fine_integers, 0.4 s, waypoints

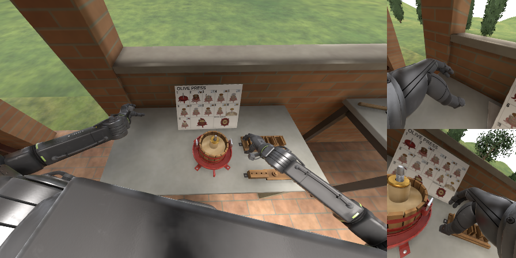R 454 -179 201, 14 24 -96, 98 8 17, 52, tips 12 7 105, 20 72 105, 5 72 105, -8 34 55, -18 33 50. L 496 381 282, 69 -29 -66, -44 -90 -7, 63, tips 13 -2 104, 20 -76 105, 6 -77 105, -8 -34 56, -18 -33 50. Base. Camera 122 15 774, 54 11 -83, 20 -98 0
45361,-17880,20073,-20439,-22697,-4333,5234,1248,675,10460,2022,7180,10543,498,7157,10526,-821,3354,5508,-1793,3267,4998,49574,38080,28182,26699,-6629,12348,6258,1264,-152,10439,2030,-7648,10530,550,-7692,10538,-807,-3391,5562,-1775,-3282,4974,0,0,0

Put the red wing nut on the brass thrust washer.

44383,-30447,16894,-24291,-16784,-7364,5210,1240,652,10462,2024,7192,10544,500,7217,10526,-824,3357,5480,-1749,3258,4924,49590,38098,28170,26713,-6620,12344,6238,1270,-164,10442,2031,-7644,10530,547,-7677,10537,-813,-3380,5507,-1757,-3283,4976,9,-3,-2
